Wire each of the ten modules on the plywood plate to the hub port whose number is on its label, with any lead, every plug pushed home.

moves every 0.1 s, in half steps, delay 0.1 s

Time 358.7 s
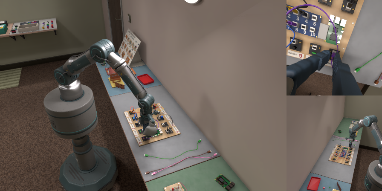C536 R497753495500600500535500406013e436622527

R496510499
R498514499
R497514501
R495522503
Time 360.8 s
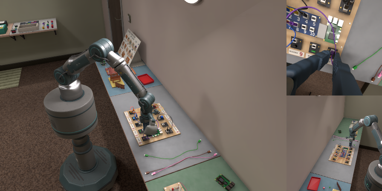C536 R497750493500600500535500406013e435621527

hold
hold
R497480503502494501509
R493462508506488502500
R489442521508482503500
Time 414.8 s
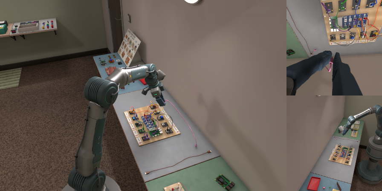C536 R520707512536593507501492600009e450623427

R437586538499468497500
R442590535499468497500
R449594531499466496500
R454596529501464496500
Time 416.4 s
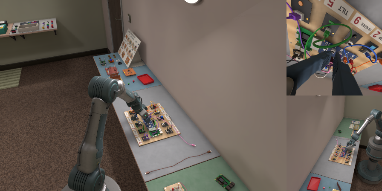C536 R497754527533591527445496583009e450632444

hold
R501496498
R503496499
hold
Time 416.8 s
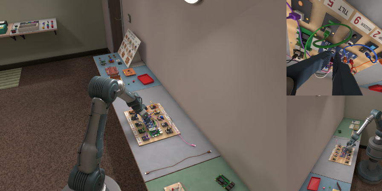C536 R497754527533591527445496583009e450632444

hold
hold
hold
hold
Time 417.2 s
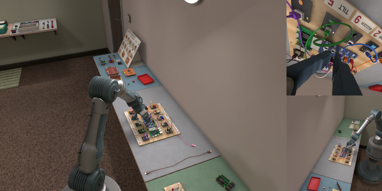C536 R498754527533591527445495583009e450632444

hold
hold
hold
hold
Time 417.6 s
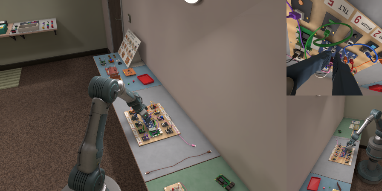C536 R497754527533591527445496583009e450632444

hold
R496508494503502499500
R491518495505502497500
R491520495505502497500
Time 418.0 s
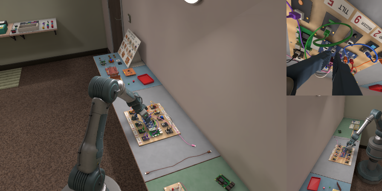C536 R497754527533590527445495584009e450632444

R497514497
R499510497
R501508498
R499506496
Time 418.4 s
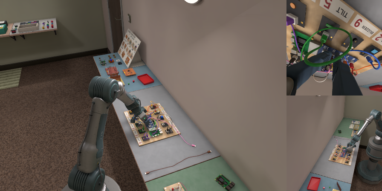C536 R496758527535589529446494584009e450633446

hold
R501502498
R501504503500500500495
R504506501
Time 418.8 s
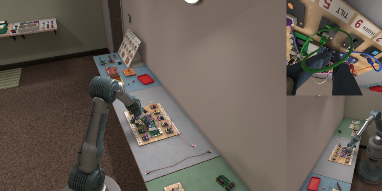C536 R496759527535589529446494584009e450633446

R503510499
R503514497504500501500
R503518497507500504500
R504518495
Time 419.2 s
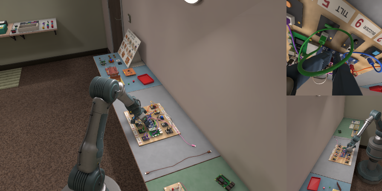C536 R496760527535589530446493584008e450634447

R502518494
hold
R502518494
hold
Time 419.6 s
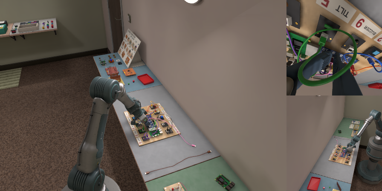C536 R497760527534588533446490583008e451634447

hold
R499508496
R499500497499500502510
R498498499499500502508
hold
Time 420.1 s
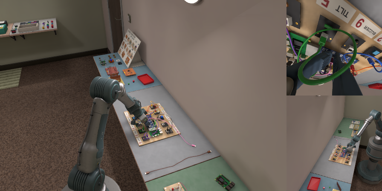C536 R497760527534588532446490583008e451634446

hold
R499496497
R495490496
R491480495
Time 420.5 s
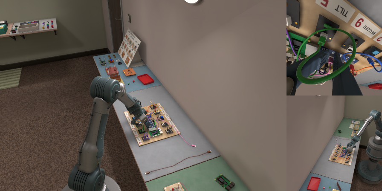C536 R496760528533589532446490583016e451633446

R485464493
R484448490498500499506
R487432489492494499500
R493420489485488499500
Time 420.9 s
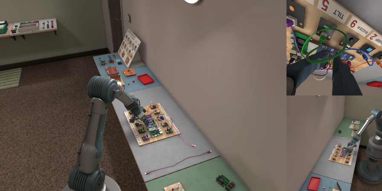C536 R494754527533589532446490583017e448630443

R504414487479480499500
R514416484473476499500
R522426478470472501500
R529438478470472501500
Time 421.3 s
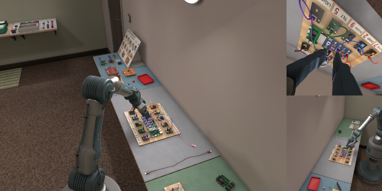C536 R494738524531592524436502577022e446626436

R535450476470472501500
R539458477470474501500
R544464477469474498500
R544468475469474498500
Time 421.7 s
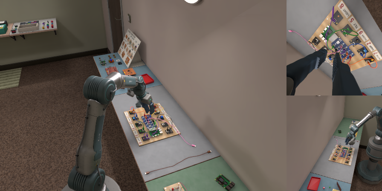C536 R501728520527596510423516561022e448626435

R545476473471474499500
R547480474471474499500
R547484474471472499500
R547486474469472498500
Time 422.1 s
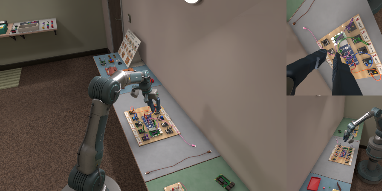C536 R510723516528596495413527542022e452629438

R548490472471474499500
R548492472471474499500
R548496470471474499500
R546498469469474498500
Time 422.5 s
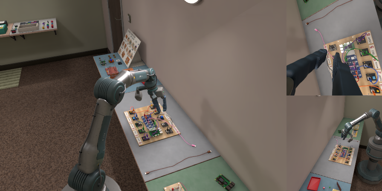C536 R519721511530593481408534518022e457633443

R546502469469474498500
R546502471471472499500
R544506468471472499500
R544506468471474499500
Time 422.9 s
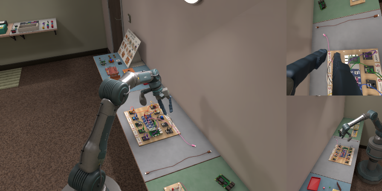C536 R529722505536588468407535493022e461637447

R542510468471474499500
R542512468471474499500
R541514467469472498500
R540516469469472498500
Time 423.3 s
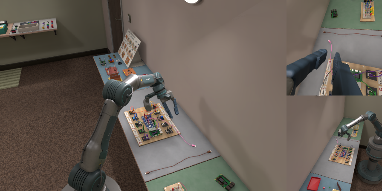C536 R538724499543580459411532469022e464640449

R540518469471474499500
R541522467471474499500
R541526467471474499500
R539526467471472499500
